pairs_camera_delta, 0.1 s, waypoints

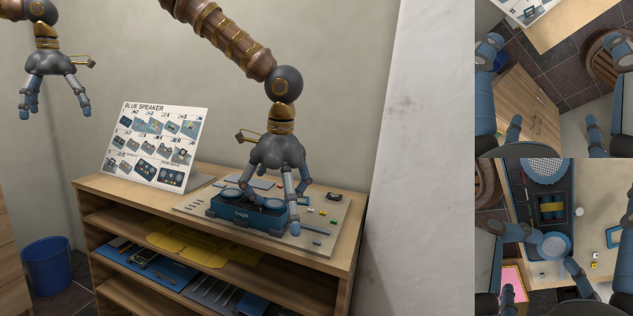R 93 106 681, -2 93 38, 98 -5 18, 55, tips 0 -37 168, 140 0 163, 0 38 169, -137 0 165. L -568 -154 867, -1 96 29, 95 10 -29, 195, tips 0 110 179, 110 0 179, 0 -110 179, -110 0 179. Camera 373, 1 -96 -29

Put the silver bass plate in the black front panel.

R: position x=+5 y=-11 z=+2 rotation rx=-0.1 ry=-1.4 rz=-0.5 grip=-18 thumb thumb_x=+0 thumb_y=+12 thumb_z=-5 index index_x=+6 index_y=+0 index_z=-5 middle middle_x=+0 middle_y=-11 middle_z=-6 ring ring_x=-9 ring_y=+0 ring_z=-8 | L: position x=+0 y=+0 z=+0 rotation rx=+0.1 ry=+0.0 rz=+0.0
